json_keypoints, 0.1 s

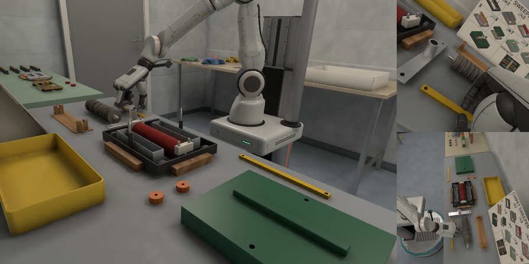R 485 -260 817, 1 0 -100, 100 -2 1, 0, tips 25 51 153, 26 82 156, 9 62 100, -14 57 90, -30 56 81. Camera 1016 686 1145, -65 -67 -35, -73 68 4
{"arm": {"points": [484.5, -260.2, 937.0, 475.2, -260.0, 816.9, 495.2, -260.5, 817.0], "thumb": [24.9, 51.5, 153.5], "index": [26.2, 81.6, 155.5], "middle": [9.2, 61.7, 100.2], "ring": [-13.7, 56.8, 89.6], "little": [-29.8, 55.8, 80.8]}}

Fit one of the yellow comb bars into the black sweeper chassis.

{"arm": {"points": [484.9, -260.5, 945.4, 475.7, -260.3, 825.3, 495.7, -260.8, 825.4], "thumb": [25.6, 60.0, 149.7], "index": [27.8, 72.6, 152.5], "middle": [9.2, 61.7, 96.3], "ring": [-13.7, 56.8, 85.6], "little": [-28.9, 56.5, 77.7]}}
